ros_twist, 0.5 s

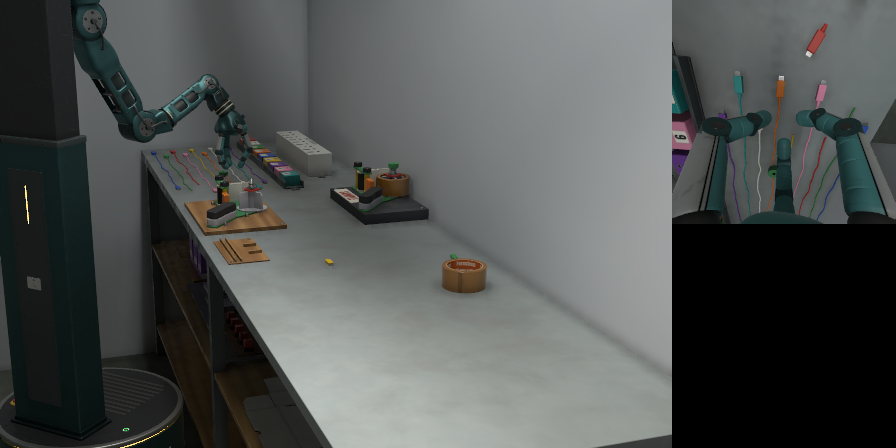R 494 -191 879, -1 -1 -100, -34 94 0, 35, tips 0 -26 152, 22 13 152, -23 13 152. Base. Camera -2023 -1818 1526, 86 43 -27, 45 -89 0

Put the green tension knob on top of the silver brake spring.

twist: {linear: {x: 0.191, y: 0.174, z: -0.042}, angular: {x: 0.00, y: -0.01, z: 0.24}}
gripper: {position: 0.035}
thumb: {thumb_x: 0.000, thumb_y: 0.000, thumb_z: 0.000}
index: {index_x: 0.000, index_y: 0.000, index_z: 0.000}
middle: {middle_x: 0.000, middle_y: 0.000, middle_z: 0.000}
cmd_vel: {linear: {x: 0.000, y: 0.000}, angular: {z: 0.000}}
